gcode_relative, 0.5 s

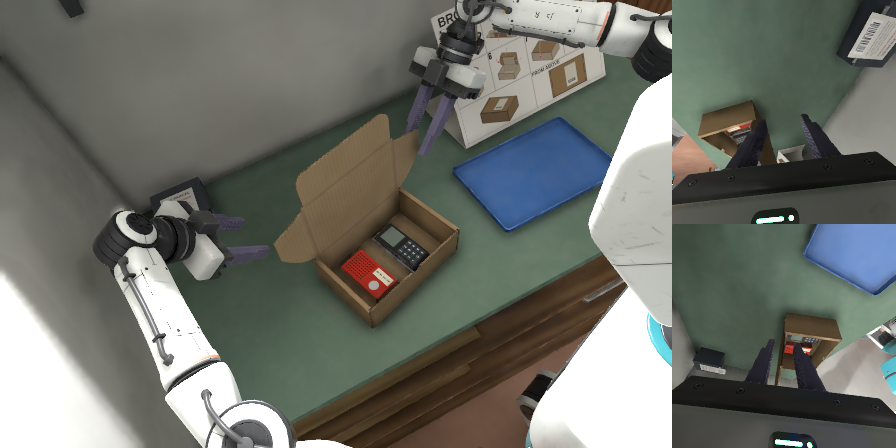R 578 -155 165, 0 57 -82, -100 2 1, 34. L 650 208 174, 15 -58 -80, 98 -2 20, 63. Base. Camera 146 326 833, 50 -30 -81, -67 -72 -15

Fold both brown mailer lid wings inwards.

T1 G91 G1 X1.9 Y66.4 Z-0.1
T2 G91 G1 X-2.1 Y-16.1 Z0.6
